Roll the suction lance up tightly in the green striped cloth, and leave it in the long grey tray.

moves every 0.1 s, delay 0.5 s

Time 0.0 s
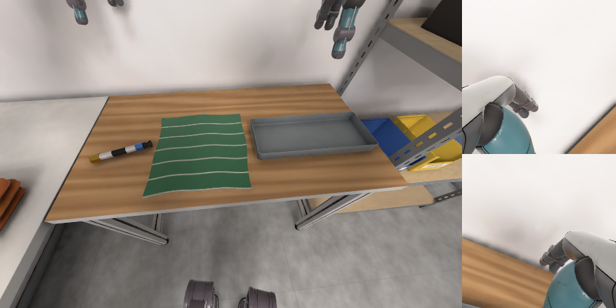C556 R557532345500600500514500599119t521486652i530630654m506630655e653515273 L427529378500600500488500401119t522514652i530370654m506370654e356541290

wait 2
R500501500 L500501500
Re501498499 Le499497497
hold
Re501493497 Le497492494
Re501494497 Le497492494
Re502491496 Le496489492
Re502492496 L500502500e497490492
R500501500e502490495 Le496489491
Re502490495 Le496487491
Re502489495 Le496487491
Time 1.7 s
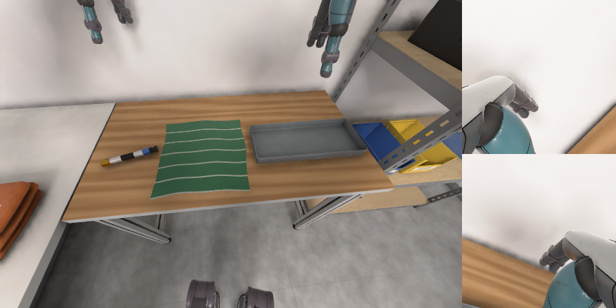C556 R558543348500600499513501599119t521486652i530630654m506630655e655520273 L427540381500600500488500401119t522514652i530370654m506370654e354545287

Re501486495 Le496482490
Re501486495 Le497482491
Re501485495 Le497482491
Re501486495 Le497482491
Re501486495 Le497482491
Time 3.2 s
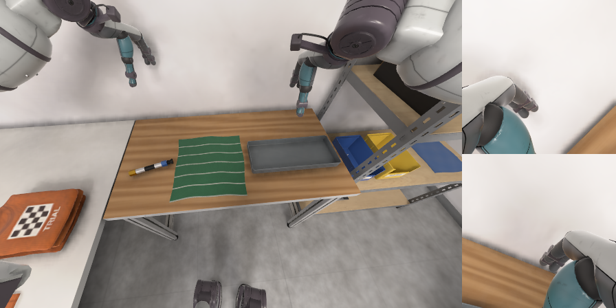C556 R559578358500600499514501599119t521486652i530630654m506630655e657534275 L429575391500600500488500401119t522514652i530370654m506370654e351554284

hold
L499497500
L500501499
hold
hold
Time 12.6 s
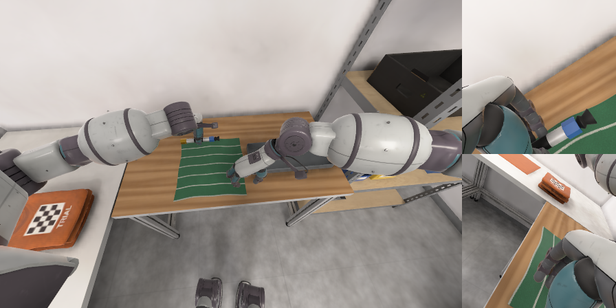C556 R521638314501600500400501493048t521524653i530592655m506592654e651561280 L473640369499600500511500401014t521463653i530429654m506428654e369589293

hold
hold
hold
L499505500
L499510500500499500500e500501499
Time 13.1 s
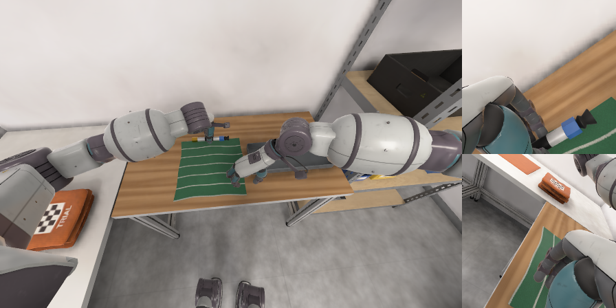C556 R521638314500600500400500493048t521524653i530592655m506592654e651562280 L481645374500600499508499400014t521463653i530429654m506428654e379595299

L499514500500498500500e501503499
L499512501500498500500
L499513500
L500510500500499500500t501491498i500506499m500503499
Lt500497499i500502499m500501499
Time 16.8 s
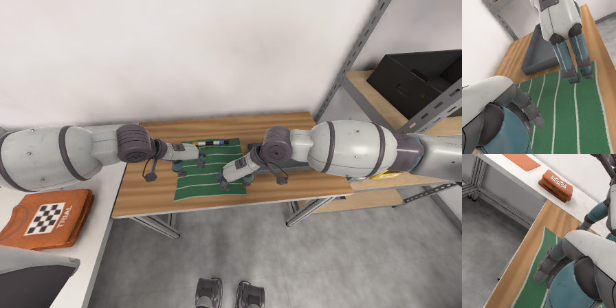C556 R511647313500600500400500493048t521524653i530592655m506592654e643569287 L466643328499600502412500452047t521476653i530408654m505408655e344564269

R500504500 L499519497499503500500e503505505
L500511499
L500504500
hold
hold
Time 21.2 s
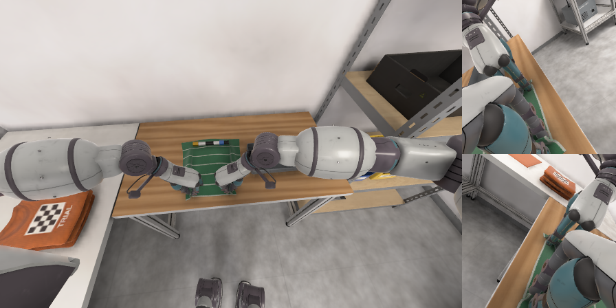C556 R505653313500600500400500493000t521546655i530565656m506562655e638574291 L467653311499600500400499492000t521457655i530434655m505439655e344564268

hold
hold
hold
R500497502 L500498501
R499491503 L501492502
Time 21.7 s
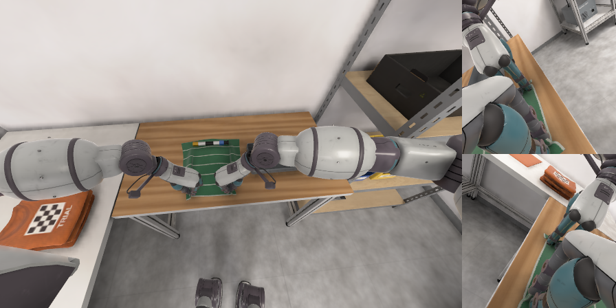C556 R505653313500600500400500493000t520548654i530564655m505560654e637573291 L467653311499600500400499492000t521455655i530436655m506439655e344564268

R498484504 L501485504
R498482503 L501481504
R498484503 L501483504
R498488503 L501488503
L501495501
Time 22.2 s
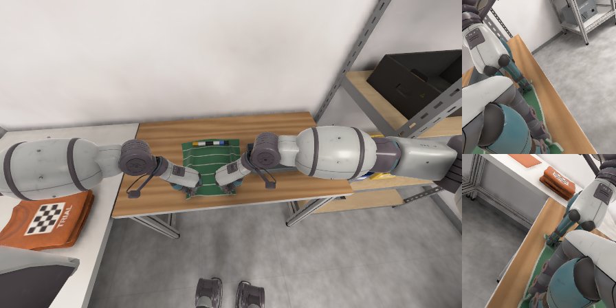C556 R505652313500600500400500493000t520548654i529564655m505560654e638573291 L467652311499600500400499492000t521454655i530437655m506440655e344564267

hold
hold
L500500500
hold
R500500500
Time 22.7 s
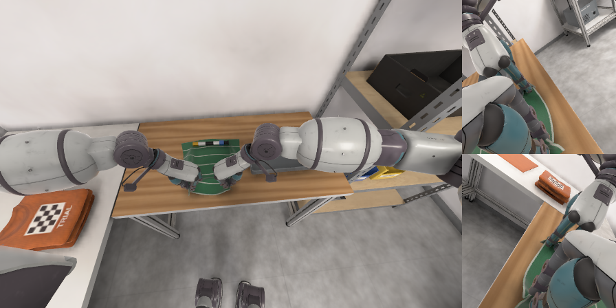C556 R504645315500600500400500493000t520548654i529564655m505560654e638570292 L467645313500600500400500492000t521454655i530437655m506440655e343561268

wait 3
R500494505 L499495505
R499488511 L499488511
R499477520 L499477521
R498471527e494481512 L498470528
R498464535e492477515 L497464534
R497464537e490479515 L497463537
R497464540e489482514 L497463540
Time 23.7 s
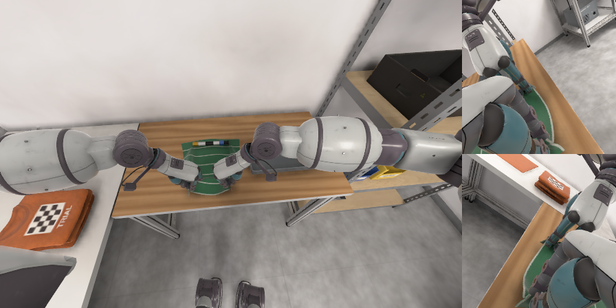C556 R504644315499600500400499493000t520548654i529564655m505560654e638570293 L468644313500600500400500492000t521454655i530437655m506440655e343561268

R497464542e486483515 L497464542
R497467544e484484516 L497467543
R497470544499500499500 L497469545
R497470546 L497471547
R496474547 L497474547500500501500e516499527
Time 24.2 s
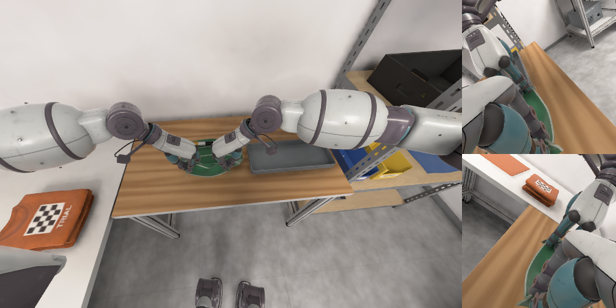C556 R503629329500600500400500493000t520548654i529564655m505560654e635561298 L467629327500600500400500492000t521454655i530437655m506440655e345558272

R496478550 L497478550e518499529
R496484552 L497483552e519501529
R496495553 L496494553e521506529
R496504553 L496502554e523507528
R496513552 L496512552e523508526
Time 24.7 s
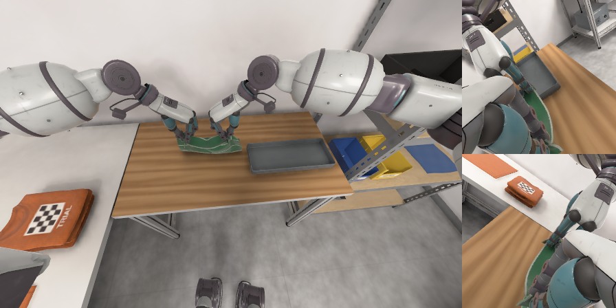C556 R501612351500600499400500492000t520548654i529564655m505560654e627553306 L465612349500600500400500492000t521454655i530437655m506440655e350558283

R496522548 L496521548
R497536539 L497535539
R498544530e476520506 L498544530
R499551519e482522503 L499551518
R500553511e486524500 L499553510
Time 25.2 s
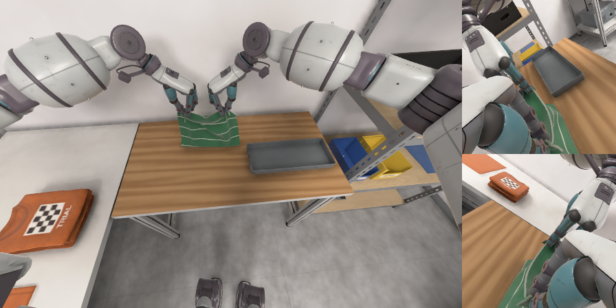C556 R499606377500600498400500492000t520548654i529564655m505560654e613552315 L463605375500600499400500493000t521454655i530437655m506440655e360560297

R500552503e490526497 L499552503
R500545501e493522496 L499547501
R500534499 L500535499
R500523499 L500524499
R500511500 L500510500
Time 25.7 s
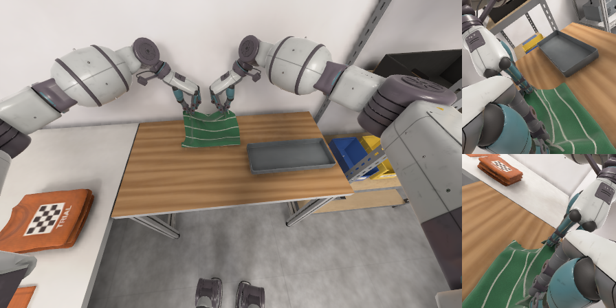C556 R498623395500600498400499492000t520548654i529564655m505560654e599560320 L462622393500600499400500493000t521454655i530437655m506440655e371568306

L500504499
hold
hold
hold
hold
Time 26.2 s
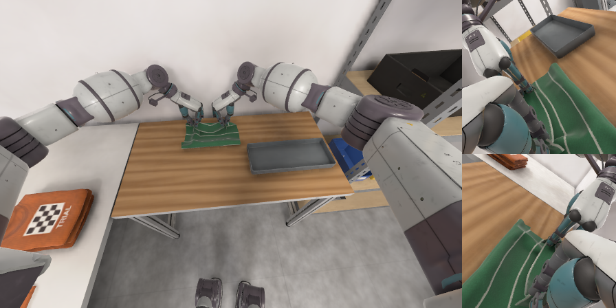C556 R498643396500600499400500492000t520548654i529564655m505560654e595570318 L462642395500600500400500493000t521454655i530437655m506440655e374575305

hold
Rt503516494i500490496m501499498 Lt502482494i499510497m500502498
Rt502501498i501508501m501511500 Lt501497497i500495500m500489500
R500499500t501484499i500519501m501524501 Lt500514498i500480500m500476500
Rt501477500i499522500m500521501 Lt501520499i500474500m500472501
Rt500478500i499516498m500516500 Lt500521500i500476498m500481500
Rt500489500i500511499m500510500 Lt500511500i500487499m500491500
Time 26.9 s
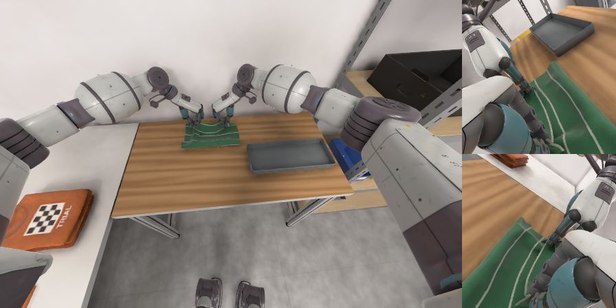C556 R497644397500600499400500492000t520548654i529564655m505560654e594571318 L462644395499600500400499492000t521454655i530437655m506440655e373576305

Lt500503500
Rm500506500 Li499500500m500498500
Ri500501500m500505500 Li500501500
L501500500m500497500
Rm500504500
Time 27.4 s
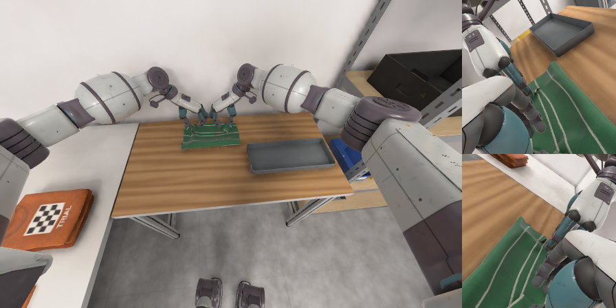C556 R497644397500600499400500492034t521529653i529584655m506584654e595571319 L462644395499600500400499492038t521471653i530414655m506412655e373576305

Rm500504500
R498499499 L502499500m500496500
Rm500504501
R498498499
L502499500
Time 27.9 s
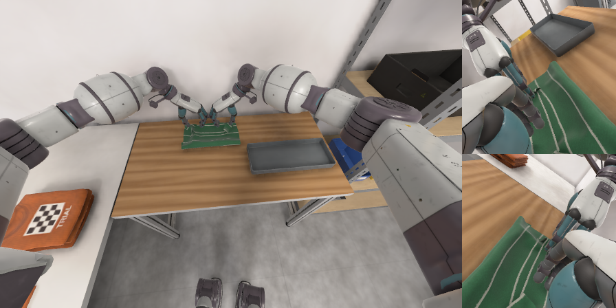C556 R498644397500600499400500493044t521525653i530590655m506589654e595571318 L461643395500600500400500492043t521474653i530410655m506411654e373576305

R498495499 L502495500
R498487499 L502488500m499496500
R502480493 L505481497500494500500t500501500i500499500m499495500
R509477481e525486494 L510479492500484500500m499495500e486486492
R516481468e538487488 L514484487500475501500
R524489460m500500499e545491481 L515492484500470501500m500499500
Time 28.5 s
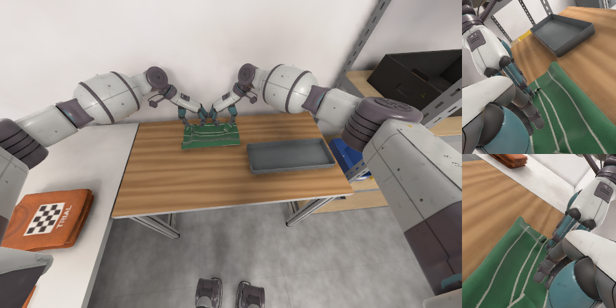C556 R498643397499600499400499493044t521525653i530590655m506591655e595571318 L461643395500600500400500492043t521474653i530410655m506410654e373576305

R527499455500500500500m500498500e547498477 L516501482500468500500m501503500e486501483
R528501455e547499474 L517504483500467499500e491518482
R528501454m500498500e545499473 L516506483500467499500e497528483
R528500454e542498471 L516504484501466500500e501525488
R528500453e540496470 L516503484501466500500
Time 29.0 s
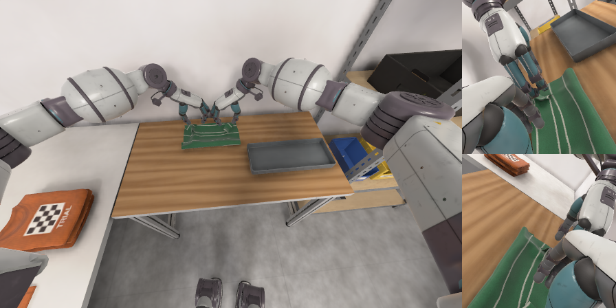C556 R503635388500600500400500493046t521525653i530590655m506593655e605566316 L465635392499600500405499468047t521475653i530409655m505405654e368571302

R528501453e538497469 L517503484501466500500
R529501453e537497467 L517504483501466500500
R528501454e536496466 L517504484501465501500
R528501454e534495464 L515506485500467501500
R528501453e533495463 L514513486500470501500
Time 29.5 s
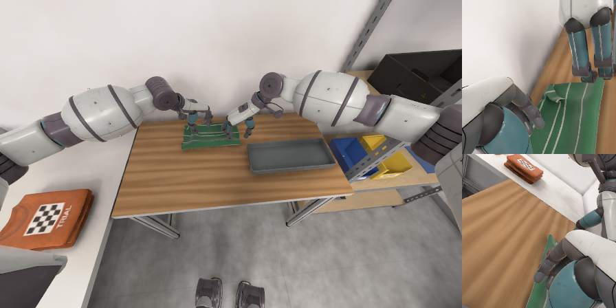C556 R516635365500600501400500493044t521525653i530590655m506591655e628565303 L473637383500600499438499421046t521475653i530409655m506408654e365578295

R528500455 L511518489500477501500
R526501457 L507526493500487502500
R522500464500500500500 L502525498
R515500474 L500524499500499501500
R509501484 L500517500
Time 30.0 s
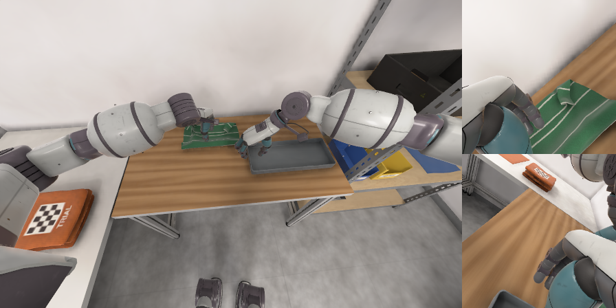C556 R530636341500600501400500493044t521525653i530590655m506591654e646563286 L481640375501600500492500400046t521475653i530409655m506408654e373590296

L500509500
R501501499
hold
hold
hold
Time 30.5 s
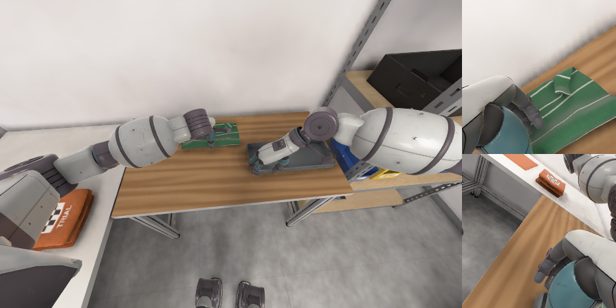C556 R541636323500600501400500493044t521525653i530590655m506591654e659561268 L483651373500600500509500400046t521475653i530409655m506408654e380599297

L500502500
L500504500
L500505500
L500504500
L500505500
R500500500 Lt500499500i500502500m500501501
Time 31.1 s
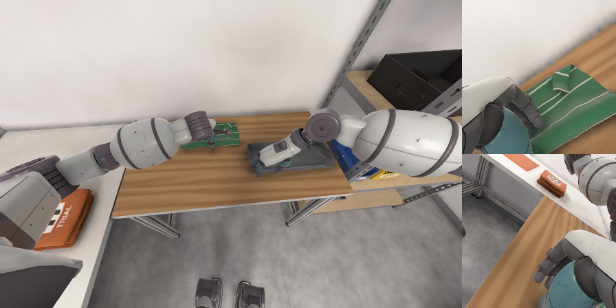C556 R542636322500600501400500493044t521525653i530590655m506591654e660561267 L483652373500600500509500400046t521475653i530409655m506408654e380600296

Lt500495500i500505500m500504501
Lm500504500
Lt500495500i500505500m500505500
Lt500495500i500505500m500505500
Lt500495500i500505500
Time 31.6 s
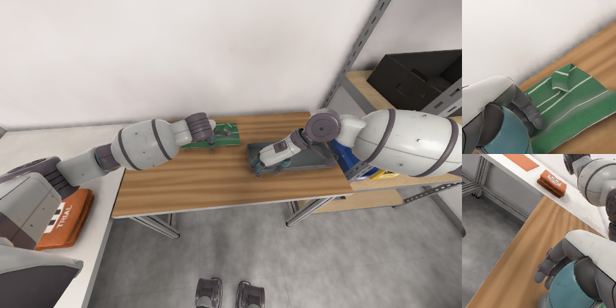C556 R542636322500600501400500493044t521525653i530590655m506591654e660561267 L483653373500600501509501400045t521475653i530410655m506409654e381601296

Lt500495500i500506500m500505500
Lt500494500i500506500m500505500
Li500506500
Lt500494499i500506499m500505500
L499504499t500494499i500506499m500505500
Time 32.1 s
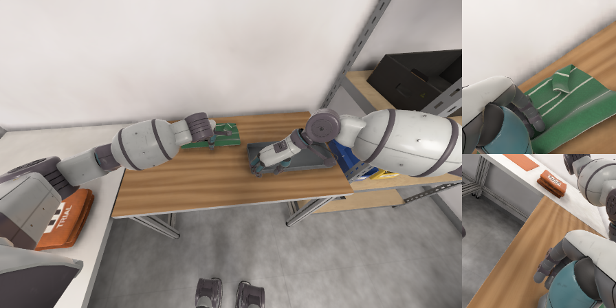C556 R542636322500600501400500493044t521525653i530590655m506591654e660561267 L483653373500600501509501400034t521470654i530415655m506415654e381601296

Lt500494500i500506500
Lm500504500
L500505499t500499500i500500499m500505500
Li500500499m500505500
L500505499t500495499i500503500m500501500
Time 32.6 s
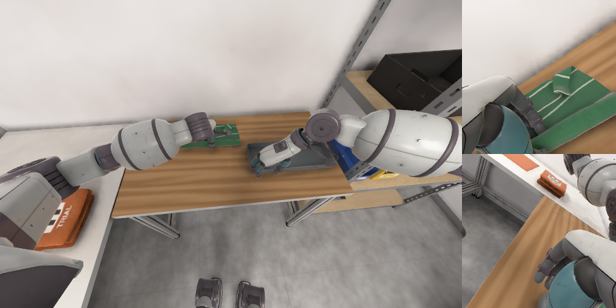C556 R542636322500600501400500493044t521525653i530590655m506591654e660561267 L483653373500600501509501400021t521464653i530423654m506422654e380601296

Lt501487497i500508499m500503499
Lt502478494i500513496m500505497
Lt503472491i499518494m500508497
Lm500508497
Li499517494
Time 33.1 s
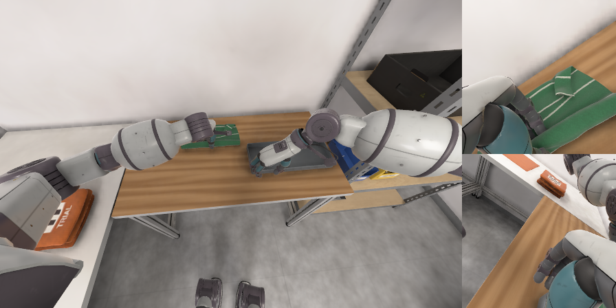C556 R542636322500600501400500493044t521525653i530590655m506591654e660561267 L483653373500600501509501400018t521464654i530424654m506426655e380601296

Lt503472491
hold
L499504500
hold
Li500518494
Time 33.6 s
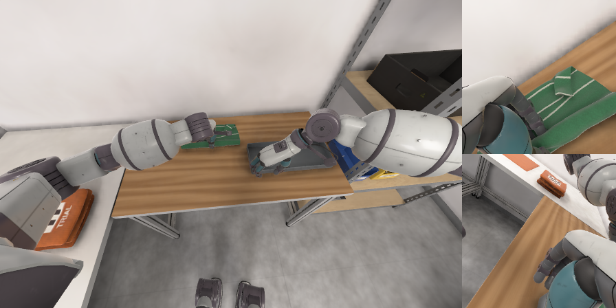C556 R542636322500600501400500493044t521525653i530590655m506591654e660561267 L483653373500600501509501400016t521463654i529425655m506426655e380601296

hold
hold
L500498499
L500492499
L500487499i499518493
L500486499m501508496
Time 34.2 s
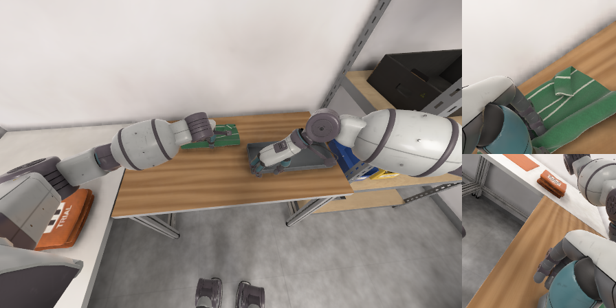C556 R542636322500600501400500493044t521525653i530590655m506591654e660561267 L483653373500600501509501400016t521463654i530426655m506426655e380601296

L500491499
Lt503472491
hold
hold
Lm500508497
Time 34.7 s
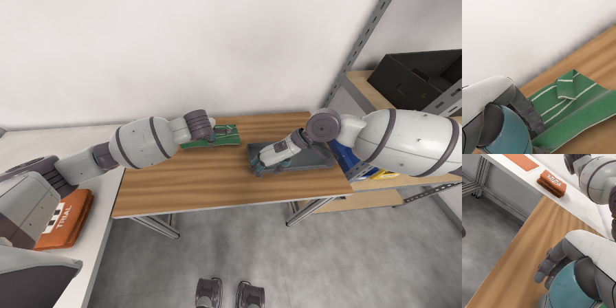C556 R542636322500600501400500493044t521525653i530590655m506591654e660561266 L483649372500600500509500400016t521462654i530425656m506426655e380600296

hold
hold
hold
hold
hold
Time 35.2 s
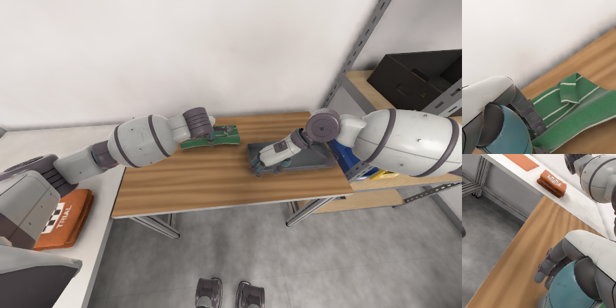C556 R542636322500600501400500493044t521525653i530590655m506591654e660561266 L483648373500600500509500400016t521463654i530425655m506426654e380599296

hold
hold
hold
hold
hold
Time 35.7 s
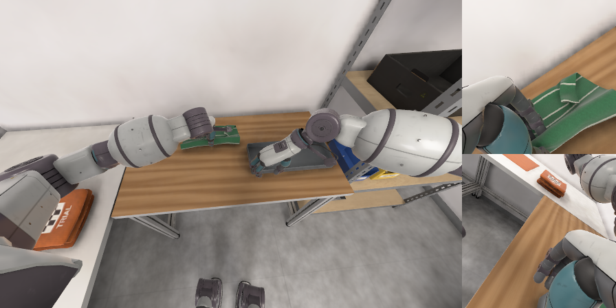C556 R542636322500600501400500493044t521525653i530590655m506591654e660561266 L483648373500600500509500400016t521463654i530425655m506426655e380599296

hold
hold
hold
hold
hold
hold
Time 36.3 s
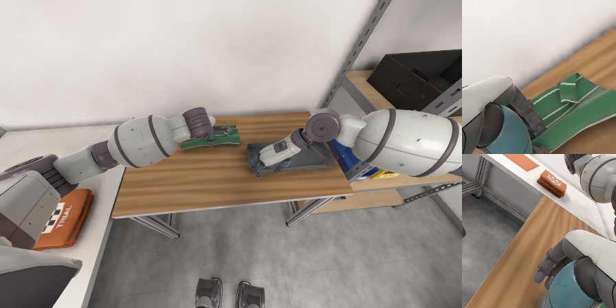C556 R542636322500600501400500493044t521525653i530590655m506591654e660561266 L483648373500600500509500400016t521463654i530425655m506426655e380599296

hold
hold
hold
hold
hold
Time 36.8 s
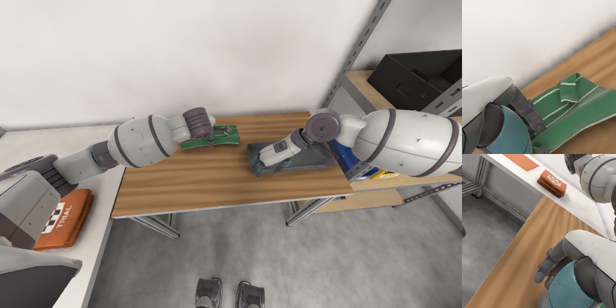C556 R542636322500600501400500493044t521525653i530590655m506591654e660561266 L483648372500600500509500400016t521463654i530425655m506426655e380599296

hold
L500492496499500500500
L501483491497501500500
L501470485495501500500e497487507
L502463478493501500500e497485509
L502457472492500500500e498485510
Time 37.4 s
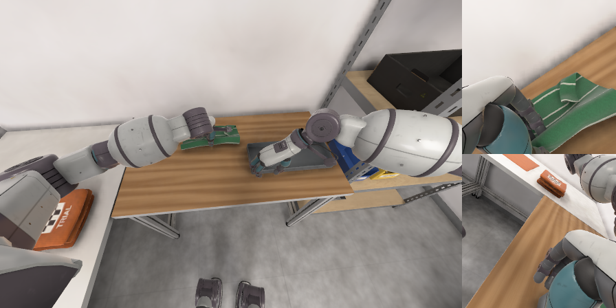C556 R542636322500600501400500493044t521525653i530590655m506591654e660561267 L483648373500600500509500400016t521463654i530425655m506426655e380599296

L503459467490500499500e500487509
L503460464489500499500
L503463460489501500500
L504467457488501500500e502490509
L504470455488501500500t504472491e498477513
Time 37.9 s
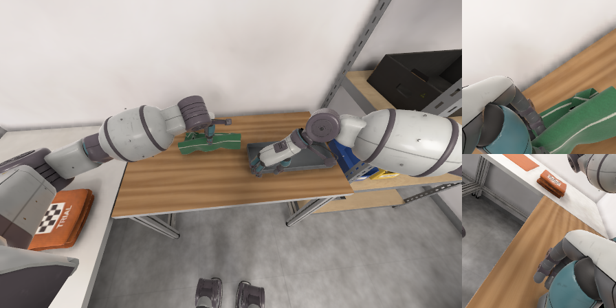C556 R542636322500600501400500493044t521525653i530590655m506591654e660561267 L484636365501600493508493401016t520463654i530425655m506426655e379595298

L504472454487500500500e492462517
L503474453487500500500e490453517
L503474453487500499500e491450515
L503474453488500499500e492453513
L503477453488500499500i499519493e495459511
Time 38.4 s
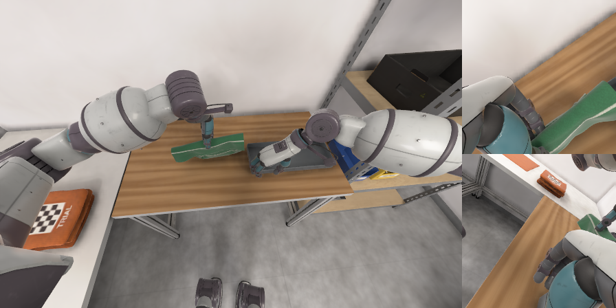C556 R542636322500600501400500493044t521525653i530590655m506591654e660561267 L485617345502597475507475403016t520462654i530425655m506426655e379590302

L503482455488500499500e498469508
L503494461489500500500e499486504
L503507467491500500500e501502500
L503517479494500499500e500510497
L501521491496500499500
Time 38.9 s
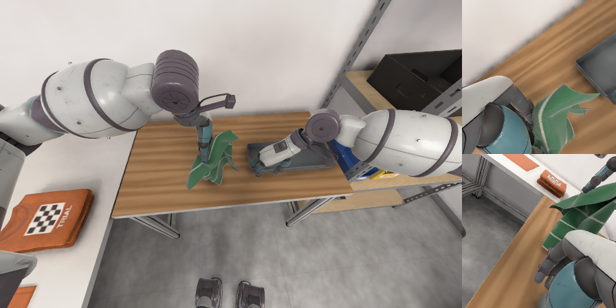C556 R542636322500600501400500493044t521525653i530590655m506591654e660561267 L487604320503590457506457410013t518460653i530425655m506429653e375569309

L499521506
L499518517501500500500
L499515525505500500500
L498513530508500501500
L497514532510500501500
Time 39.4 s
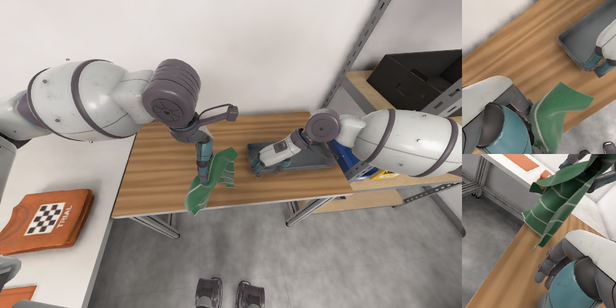C556 R542636322500600501400500493044t521525653i530590655m506591654e660561267 L488605303504583445506445417013t518460653i530425655m506429653e374563311

L498519533511500501500
L498526533513500500500
L497533534514500500500e498509493
L497536535514500501500e498510494
L497537536514499501500e500514494
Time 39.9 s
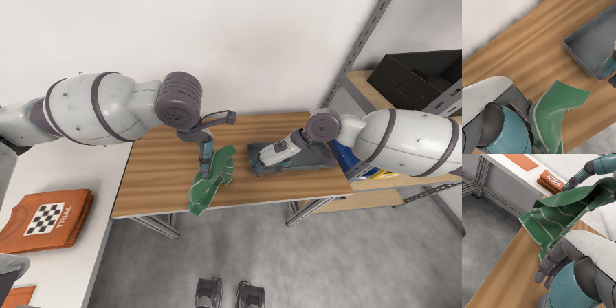C556 R542636322500600501400500493044t521525653i530590655m506591654e660561266 L487614314503586450506450414013t518460653i530425655m506429653e373566309

L498537535514499501500e501521492
L498536534514500500500
L498533531513500500500
L498530526512500500500
L498525521511500500500t501473491
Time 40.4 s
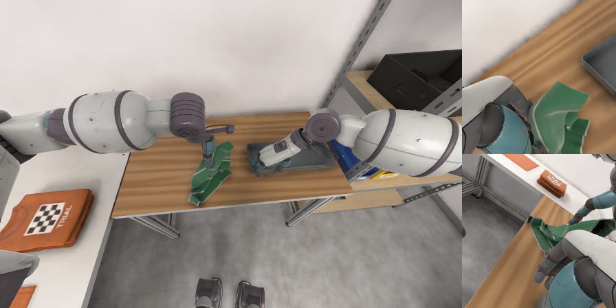C556 R542636322500600501400500493044t521525653i530590655m506591654e660561267 L486629332502595469507469405013t518460653i530425655m506429653e372570307

L498521518509500500500
L499517515508500500500
L499514513506500500500
L499513507504500500500
Lm500502499
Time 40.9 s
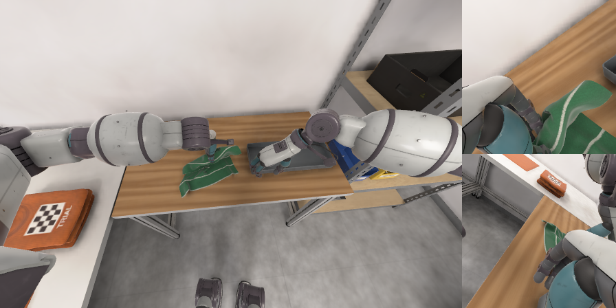C556 R542636322500600501400500493044t521525653i530590655m506591654e660561267 L485646349500599489507489401014t523461654i529424656m506430653e374579304

hold
Lt501483494i500510496
Li500511496
Lt501482493
hold
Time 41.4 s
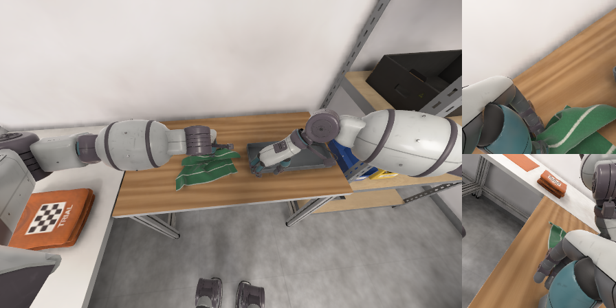C556 R542636323500600501400500493044t521525653i530590655m506591654e660561268 L485650356500600500507500400000t522452652i529433653m506432652e374583304

hold
Li500512496
hold
hold
L497512499m500504499
hold
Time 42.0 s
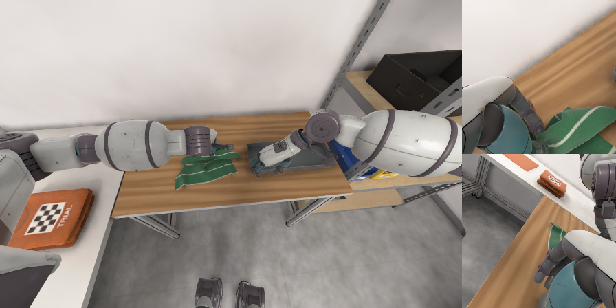C556 R542636323500600501400500493044t521525653i530590655m506591654e660561267 L485650356500600501507501400000t522452651i529433653m506431652e374583303

hold
hold
hold
Lt501481493
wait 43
L498506499t501483494i500511496m500503499e500498501
L498501499t500495498i500501499m500495501e499496502
L498500500t499514501i500485501m500483502
Lt499523502i500480501m500480502
L499499499t499526502i500477501m500483501
L500499499t500515500i500487500m500491500
L500499499t500505500i500495500
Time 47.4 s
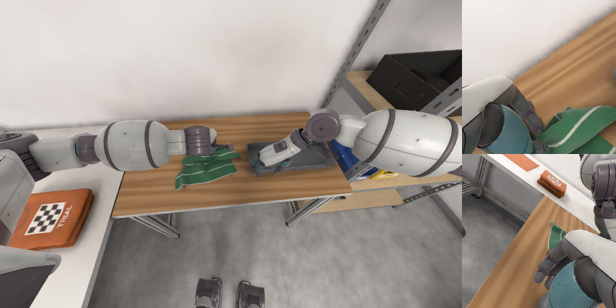C556 R542636323500600501400500493044t521525653i530590655m506591654e660561267 L485649356500600501507501400000t522451652i530433653m506432652e374583303

L500498500
L500493500
L500486500
L500479500499500500500
L500475500
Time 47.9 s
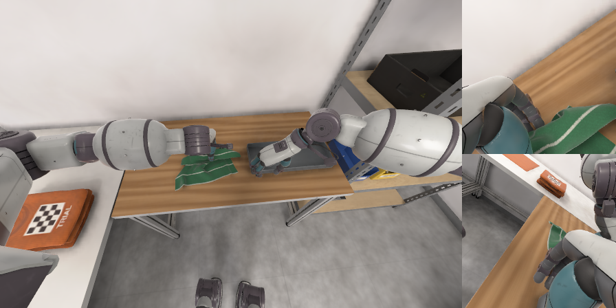C556 R542636322500600501400500493044t521525653i530590655m506591654e660561267 L484649355500600500507500400045t521475653i530409654m506410654e374581303

L501477501e500489506
L501483500
L500491500
hold
hold
